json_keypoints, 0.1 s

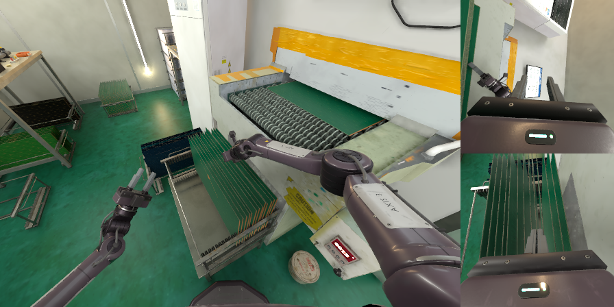R 728 -6 725, 59 31 -74, 47 -88 0, 1. L 515 304 852, 75 -43 50, -25 51 82, 40. Base. Head -2 44. Camera 138 -1 1319, 71 -2 -70, -3 -100 0
{"right": {"points": [657.6, -43.9, 814.0, 723.3, 3.3, 724.7, 733.4, -15.5, 724.8]}, "left": {"points": [424.8, 356.0, 791.7, 507.2, 319.5, 876.6, 522.5, 288.6, 827.0]}, "base": [0.0, 0.0, 0.000], "head": [-0.030, 0.771]}

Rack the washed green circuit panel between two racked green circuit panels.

{"right": {"points": [657.1, -43.6, 799.3, 722.8, 2.7, 709.7, 732.3, -15.0, 709.7]}, "left": {"points": [424.6, 356.0, 791.9, 506.8, 319.5, 876.8, 522.1, 288.6, 827.2]}}
